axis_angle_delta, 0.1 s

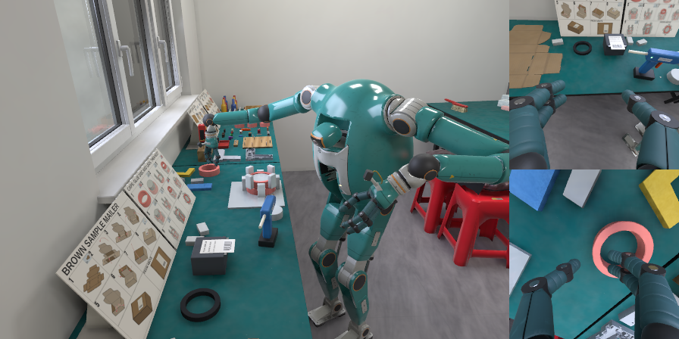R 359 -677 84, 1 0 -100, 18 -98 0, 40, tips 0 -29 145, 12 28 147, -12 28 147. L 395 372 268, 64 -45 -63, -57 -82 0, 82, tips 0 50 146, 12 -49 146, -12 -49 147. Base. Camera 1002 960 761, -45 -81 -39, -87 50 -4

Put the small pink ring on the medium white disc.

right position: 0.0 0.0 -0.1; rotation: -1.00 0.09 -0.02 0.5; gripper: 4.0; thumb: 0.0 -0.1 0.0; index: 0.0 0.0 0.0; middle: 0.0 0.1 0.0
left position: 0.0 0.0 0.0; thumb: 0.0 0.0 0.0; index: 0.0 0.0 0.0; middle: 0.0 -0.1 0.0
